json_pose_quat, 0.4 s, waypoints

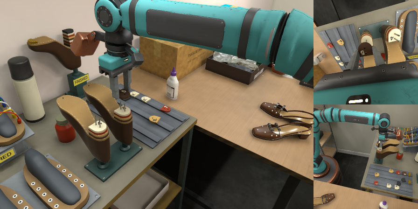R 795 -160 235, 0 -1 -100, 29 96 0, 38. Base. Camera 489 389 622, 27 -77 -57, -93 -35 3
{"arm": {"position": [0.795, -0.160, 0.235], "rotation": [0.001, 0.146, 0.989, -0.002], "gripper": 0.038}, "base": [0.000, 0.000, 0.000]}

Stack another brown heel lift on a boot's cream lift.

{"arm": {"position": [0.794, -0.153, 0.224], "rotation": [0.001, 0.147, 0.989, 0.000], "gripper": 0.029}}
